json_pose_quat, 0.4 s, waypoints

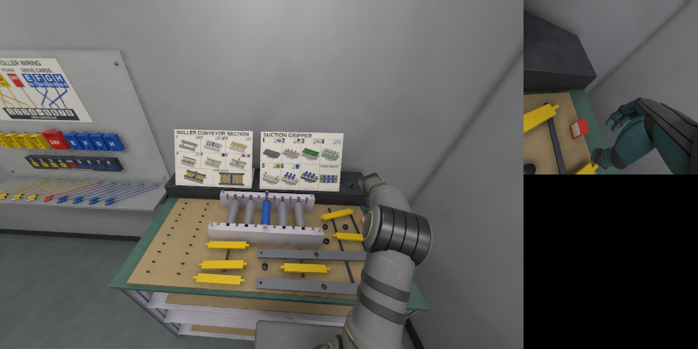R 558 -271 146, -2 -1 -100, 45 -90 0, 38, tips 13 15 104, 18 65 105, 3 66 105. Base. Camera 27 164 715, 80 5 -60, 6 -100 0
{"arm": {"position": [0.558, -0.271, 0.146], "rotation": [0.003, 0.973, 0.229, -0.010], "gripper": 0.038, "thumb": [0.013, 0.015, 0.104], "index": [0.018, 0.065, 0.105], "middle": [0.003, 0.066, 0.105]}, "base": [0.000, 0.000, 0.000]}

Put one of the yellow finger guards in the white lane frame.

{"arm": {"position": [0.534, -0.250, 0.123], "rotation": [0.002, 0.891, 0.454, -0.004], "gripper": 0.042, "thumb": [0.012, 0.012, 0.104], "index": [0.018, 0.067, 0.105]}}
